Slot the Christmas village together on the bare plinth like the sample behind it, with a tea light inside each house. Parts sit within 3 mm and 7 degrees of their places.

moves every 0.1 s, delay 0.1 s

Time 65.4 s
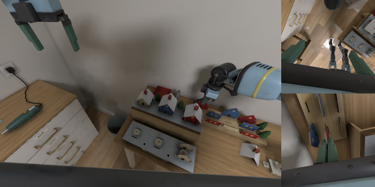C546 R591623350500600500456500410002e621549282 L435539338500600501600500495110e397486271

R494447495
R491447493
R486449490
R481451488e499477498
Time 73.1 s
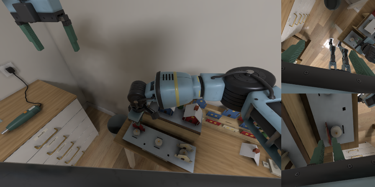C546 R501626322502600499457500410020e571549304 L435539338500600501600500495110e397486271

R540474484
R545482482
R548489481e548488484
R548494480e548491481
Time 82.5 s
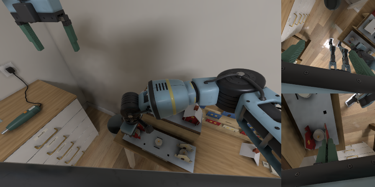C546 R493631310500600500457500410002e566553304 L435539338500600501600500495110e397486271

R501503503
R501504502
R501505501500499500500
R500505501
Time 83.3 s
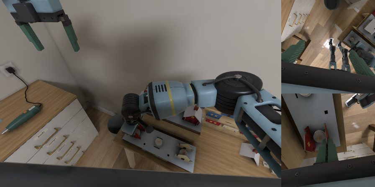C546 R494634311500600499458499409002e566554304 L435539338500600501600500495110e397486271

hold
hold
hold
hold
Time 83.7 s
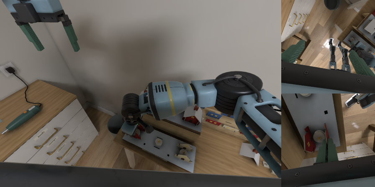C546 R494634311500600499458499409002e566554304 L435539338500600501600500495110e397486271

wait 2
R501501501
hold
R502501501
R502501501
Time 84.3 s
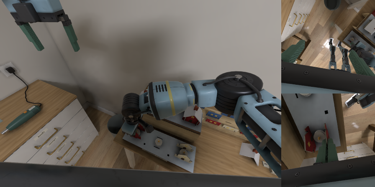C546 R494634311500600499458499409002e566555304 L435539338500600501600500495110e397486271

R502501501
R502500502
hold
R501502501
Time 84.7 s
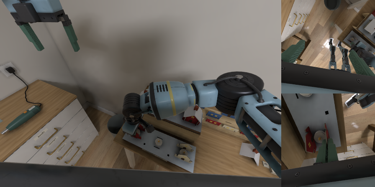C546 R495634311500600499458499409002e567555304 L435539338500600501600500495110e397486271

R500503500
R499503500
R499503500
R499504500
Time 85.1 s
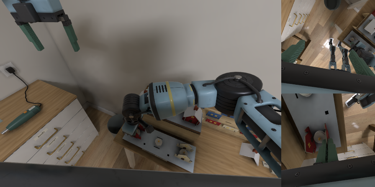C546 R494635311500600499458499409002e566555304 L435539338500600501600500495110e397486271

R500504500
R500504499
R500503500
hold
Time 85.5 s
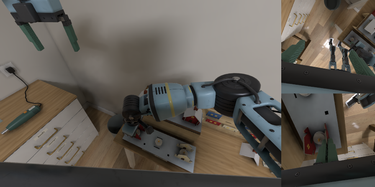C546 R494636311500600499458499409002e566556304 L435539338500600501600500495110e397486271

hold
R500501500500500500518
hold
hold
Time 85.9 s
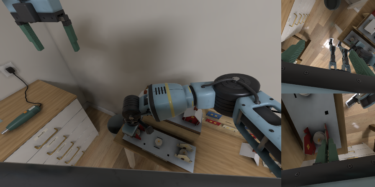C546 R494637311500600499458499409012e566556304 L435539338500600501600500495110e397486271

hold
R500498500
R500491499
R500481500
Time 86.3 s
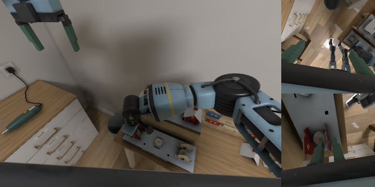C546 R494636311500600499458499409020e566556304 L435539338500600501600500495110e397486271

R501468500
R502457500500500500504
R506452501
R510451502
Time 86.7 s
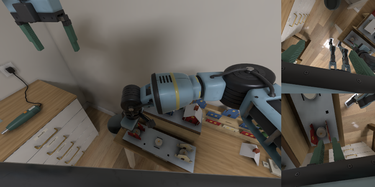C546 R495621311500600499458500409024e568549304 L435539338500600501600500495110e397486271

R517453503
R524456505
R533462507500501500500
R540470508e538481490
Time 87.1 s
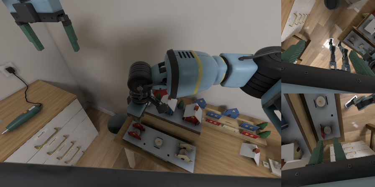C546 R503601313500600500458500409024e577537303 L435539338500600501600500495110e397486271

R545479509e541486487
R548487510
R550493512
R551498513
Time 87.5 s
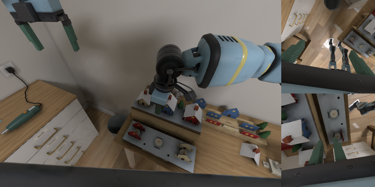C546 R523592316500600500457499410024e595531298 L435539338500600501600500495110e396486271

R550500515
R550501517
R548501520e527501481
R547500522501500499500
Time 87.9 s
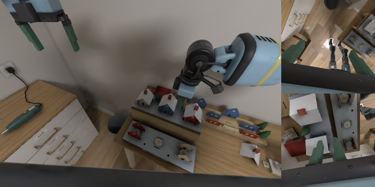C546 R545592323500600499457499410024e611533289 L435539338500600501600500495110e396486271

R545499526
R544501527
R543501530
R542500531
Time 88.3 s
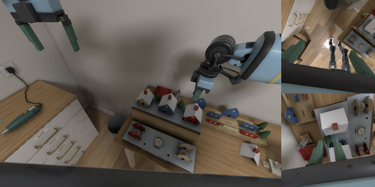C546 R565592334500600500457500410024e620534282 L435539338500600501600500495110e396486271

R541501533
R539503533
R537510532
R535519531
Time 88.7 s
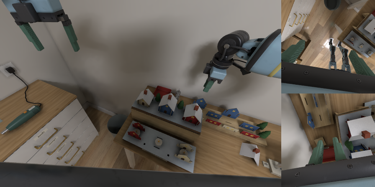C546 R582593348500600499457499410024e621536282 L435539338500600501600500495110e397486271

R530530527
R524538522e490515509
R515544515e490517508
R509544509
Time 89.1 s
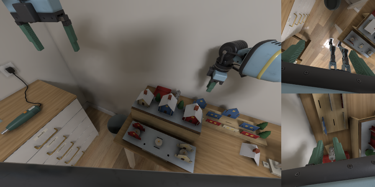C546 R595607359500600499457499410024e617542286 L435539338500600501600500495110e396486271

R504536504
R501525502501501500500
R499512501
hold
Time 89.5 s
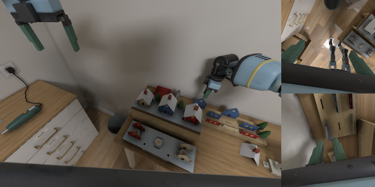C546 R596621361500600500457500410024e614549288 L435539338500600501600500495110e397486271

hold
hold
hold
R501507500
R501514501499499500500
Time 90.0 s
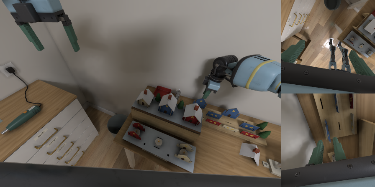C546 R596621361500600500457500410024e614550288 L435539338500600501600500495110e397486271

R500520501
R500521500
R500520500
R500516500
